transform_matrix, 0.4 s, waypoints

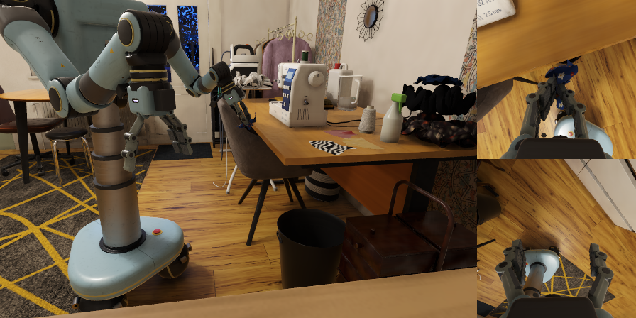R 637 -241 844, 3 0 -100, 0 -100 0, 104. L 400 398 784, 41 25 -88, 43 -90 -6, 2. Camera 1071 -568 1032, -56 76 -33, 80 59 0
right matrix: 0.999 0.000 0.032 0.637 0.000 -1.000 -0.001 -0.241 0.032 0.001 -0.999 0.844; gripper: 0.104
left matrix: 0.808 0.427 0.407 0.400 0.349 -0.902 0.253 0.398 0.475 -0.062 -0.878 0.784; gripper: 0.002

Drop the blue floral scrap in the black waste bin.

right matrix: 1.000 0.000 0.031 0.637 0.000 -1.000 0.001 -0.241 0.031 -0.001 -1.000 0.844
left matrix: 0.744 0.340 0.575 0.414 0.264 -0.940 0.214 0.357 0.614 -0.008 -0.790 0.725; gripper: 0.000
